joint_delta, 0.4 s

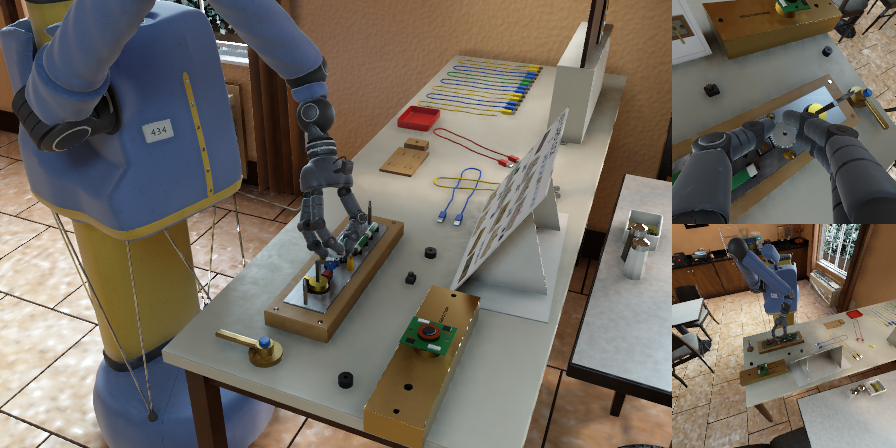R joints 138 -3 -125 126 -69 3 -49, 647 2 89, 51 -33 -80, -29 -94 20, 17, tips 0 -23 176, 15 6 176, -15 26 179. Torso joints 485. Base. Camera 1393 -814 816, -58 63 -52, 74 67 -1

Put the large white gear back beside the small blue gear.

R498497500498499503498486t500504499i500500500m500493498 B500500500
